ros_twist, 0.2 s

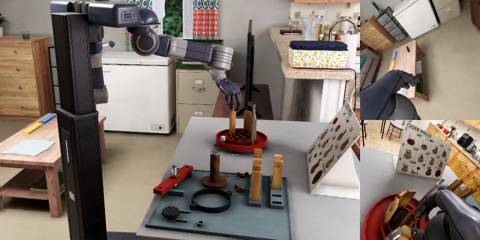R 541 -264 179, 13 -5 -99, -2 -100 5, 19, tips 15 30 124, 24 63 126, 7 64 126, -10 41 64, -22 40 58. L 238 450 254, -1 -9 -100, -48 -87 9, 96, tips 15 12 123, 21 -106 124, 4 -106 125, -13 -107 122, -28 -104 102. Base. Camera -802 -1464 715, 61 72 -32, 76 -65 -1

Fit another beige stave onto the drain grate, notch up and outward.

right_twist: {linear: {x: -0.110, y: -0.164, z: 0.072}, angular: {x: 0.00, y: 0.07, z: -0.48}}
right_gripper: {position: 0.020}
right_thumb: {thumb_x: 0.000, thumb_y: 0.000, thumb_z: 0.000}
right_index: {index_x: 0.000, index_y: 0.000, index_z: 0.000}
right_middle: {middle_x: 0.000, middle_y: 0.000, middle_z: 0.000}
right_ring: {ring_x: 0.000, ring_y: 0.002, ring_z: 0.007}
right_little: {little_x: 0.005, little_y: -0.002, little_z: 0.008}
left_twist: {linear: {x: 0.000, y: 0.000, z: 0.000}, angular: {x: 0.00, y: 0.00, z: 0.00}}
left_gripper: {position: 0.096}
left_thumb: {thumb_x: 0.000, thumb_y: 0.000, thumb_z: 0.000}
left_index: {index_x: 0.000, index_y: 0.000, index_z: 0.000}
left_middle: {middle_x: 0.000, middle_y: 0.000, middle_z: 0.000}
left_ring: {ring_x: 0.000, ring_y: 0.000, ring_z: 0.000}
left_little: {little_x: 0.000, little_y: 0.000, little_z: 0.000}
cmd_vel: {linear: {x: 0.000, y: 0.000}, angular: {z: 0.00}}
